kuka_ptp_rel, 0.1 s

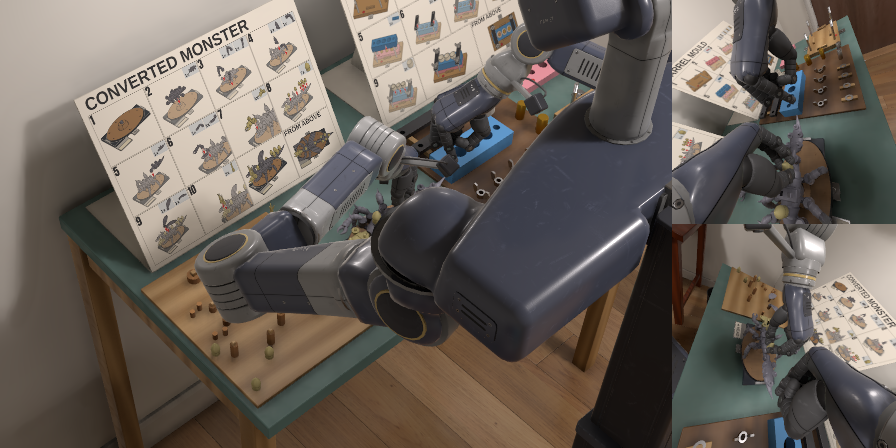R joints 78 53 -88 101 78 -70 -43, 427 -228 114, -1 0 -100, 50 86 0, 0, tips 21 44 80, 18 47 124, 6 43 74, -10 40 66, -22 39 59. L joints 10 59 -90 83 49 -52 21, 438 -120 77, -4 1 -100, -54 84 3, 3, tips 16 -38 124, 24 -55 125, 5 -56 124, -10 -43 56, -22 -42 51. Torso joints 649. Base. Camera -402 787 1345, 50 -46 -73, -66 -75 1

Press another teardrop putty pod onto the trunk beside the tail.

R: PTP_REL {A1 0.12, A2 -0.02, A3 -0.05, A4 0.12, A5 -0.03, A6 0.00, A7 0.01}
L: PTP_REL {A1 0.05, A2 0.18, A3 0.15, A4 0.35, A5 0.05, A6 -0.34, A7 0.14}
L: GRIP(0.0)
